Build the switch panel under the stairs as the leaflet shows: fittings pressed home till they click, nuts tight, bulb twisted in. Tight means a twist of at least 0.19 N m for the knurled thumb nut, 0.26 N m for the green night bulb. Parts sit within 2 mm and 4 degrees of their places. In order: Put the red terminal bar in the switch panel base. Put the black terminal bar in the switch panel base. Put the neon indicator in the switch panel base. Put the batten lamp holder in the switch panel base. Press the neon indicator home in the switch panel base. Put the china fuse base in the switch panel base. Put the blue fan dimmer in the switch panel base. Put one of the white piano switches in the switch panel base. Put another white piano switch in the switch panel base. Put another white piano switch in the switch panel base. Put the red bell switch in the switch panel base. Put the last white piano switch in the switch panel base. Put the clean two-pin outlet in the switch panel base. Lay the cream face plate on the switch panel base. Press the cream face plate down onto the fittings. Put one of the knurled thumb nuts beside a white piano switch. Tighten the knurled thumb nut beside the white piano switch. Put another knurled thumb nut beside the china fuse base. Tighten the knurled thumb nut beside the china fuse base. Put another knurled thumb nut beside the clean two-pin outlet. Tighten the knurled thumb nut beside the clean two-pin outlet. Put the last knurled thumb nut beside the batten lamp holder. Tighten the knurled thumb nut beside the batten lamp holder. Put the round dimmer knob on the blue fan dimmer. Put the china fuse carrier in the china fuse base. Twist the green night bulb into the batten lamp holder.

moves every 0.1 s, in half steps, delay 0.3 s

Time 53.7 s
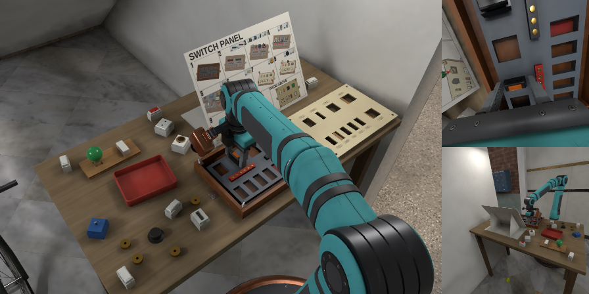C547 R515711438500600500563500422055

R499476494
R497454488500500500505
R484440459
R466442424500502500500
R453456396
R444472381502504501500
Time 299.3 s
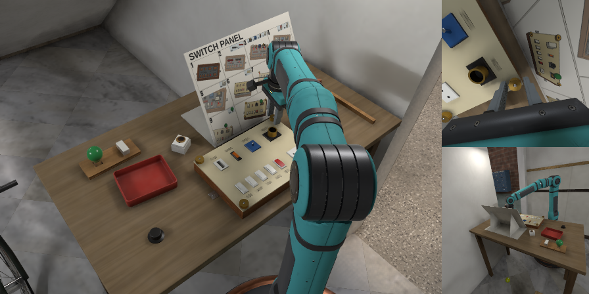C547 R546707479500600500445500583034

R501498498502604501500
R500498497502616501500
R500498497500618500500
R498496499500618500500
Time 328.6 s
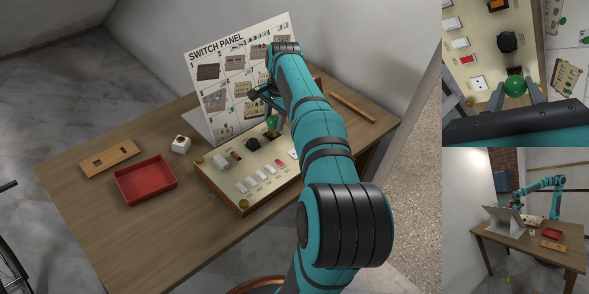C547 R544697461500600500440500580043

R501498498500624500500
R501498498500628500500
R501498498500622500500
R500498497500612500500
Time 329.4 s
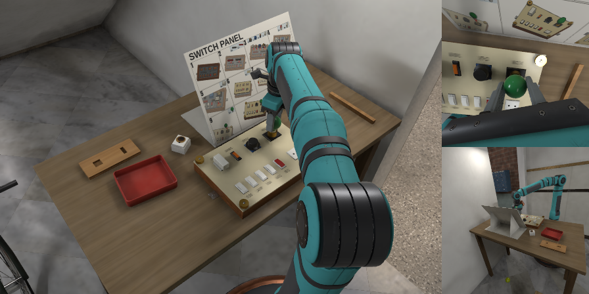C547 R543698461500600500563500578043

R500498497500522500500
hold
hold
hold
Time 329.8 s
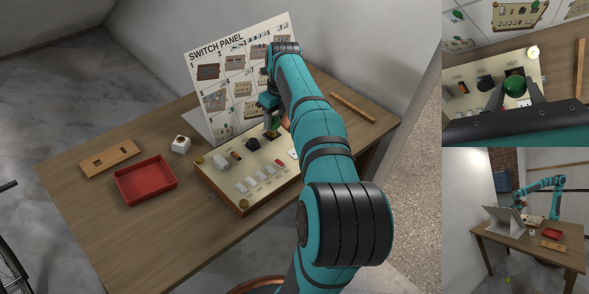C547 R543698462500600500581500559043

R500498497500504500515
hold
hold
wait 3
R502494497
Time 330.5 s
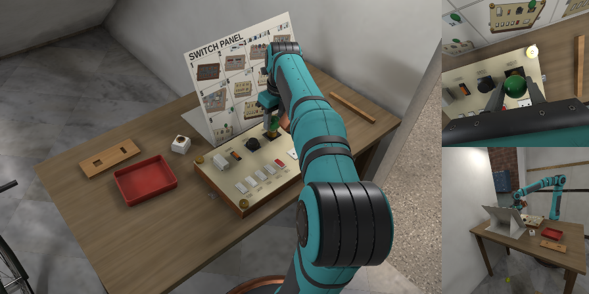C547 R543698462501600500582500557050

R502470497
R501442496502500501540
R500408497502500501540
R501386493500500500531
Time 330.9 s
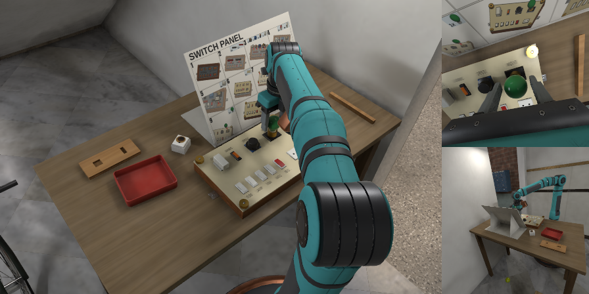C547 R543697461500600499583500556058

R505376481500500500500
R510376459
R517388434
R522406415
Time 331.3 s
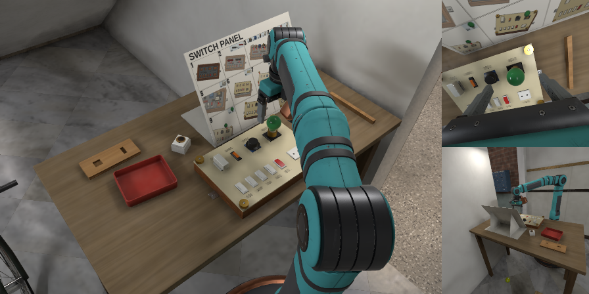C547 R544682461500600500583500556110

R524426409
R522442415
R518456433
R513468449
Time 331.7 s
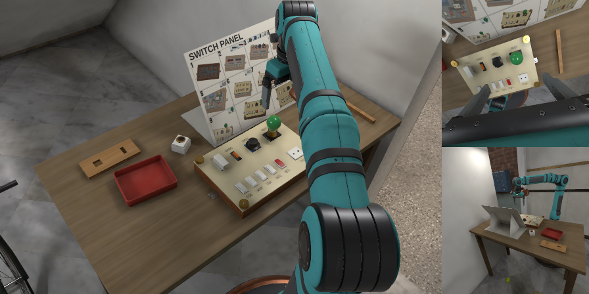C547 R546663450500600500583500556110

R509480469
R505490484
hold
hold
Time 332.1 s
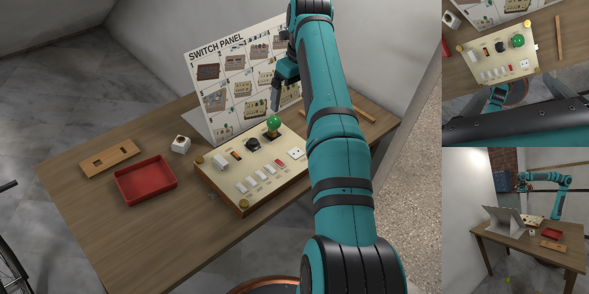C547 R549656439500600500583500556110

hold
hold
hold
hold
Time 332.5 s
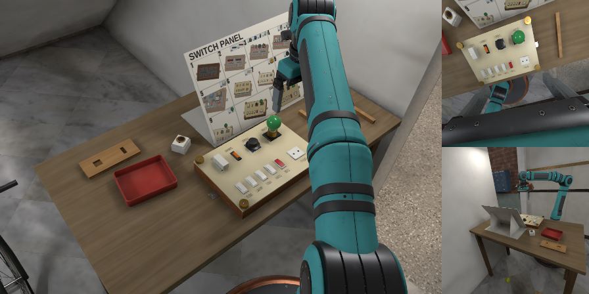C547 R550655438500600500583500556110

hold
hold
hold
hold
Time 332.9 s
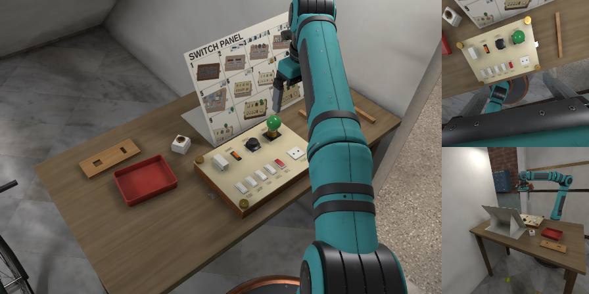C547 R550655438500600500583500556110

hold
hold
hold
hold
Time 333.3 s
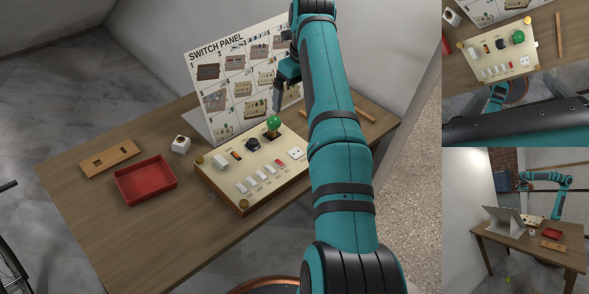C547 R550655438500600500583500556110

done
